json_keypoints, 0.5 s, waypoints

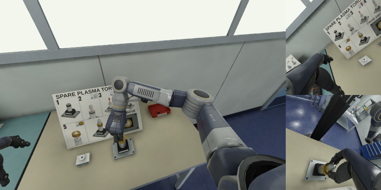R 429 -5 138, 11 6 -99, -92 38 -8, 19, tips 16 28 124, 24 62 126, 6 62 126, -10 43 56, -22 42 51. L 378 334 212, 0 0 -100, -100 0 0, 96, tips 15 12 123, 21 -106 124, 4 -106 125, -13 -107 122, -28 -104 102. Base. Camera 115 -22 615, 75 -21 -63, -27 -96 0
{"right": {"points": [415.3, -12.8, 256.6, 446.5, -12.8, 139.1, 410.8, 1.8, 136.0], "thumb": [16.1, 28.5, 124.4], "index": [23.6, 62.4, 126.2], "middle": [6.4, 61.9, 125.6], "ring": [-10.1, 42.5, 56.0], "little": [-21.8, 41.6, 51.0]}, "left": {"points": [378.0, 333.9, 332.3, 319.7, 333.8, 212.4, 435.7, 333.8, 212.2], "thumb": [15.1, 12.0, 123.1], "index": [21.1, -105.7, 124.2], "middle": [4.0, -106.2, 125.3], "ring": [-12.5, -106.9, 121.5], "little": [-28.1, -104.4, 102.2]}, "base": [0.0, 0.0, 0.000]}

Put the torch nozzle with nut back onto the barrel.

{"right": {"points": [435.6, -10.2, 251.9, 442.5, -10.0, 131.5, 420.5, -0.9, 132.6], "thumb": [19.1, 50.8, 117.2], "index": [21.3, 48.3, 121.2], "middle": [5.9, 51.4, 121.2], "ring": [-10.4, 42.4, 56.0], "little": [-21.4, 41.6, 51.0]}, "left": {"points": [378.5, 333.9, 332.0, 320.3, 333.9, 212.1, 436.3, 333.9, 211.9]}, "base": [-0.1, 0.1, 0.000]}
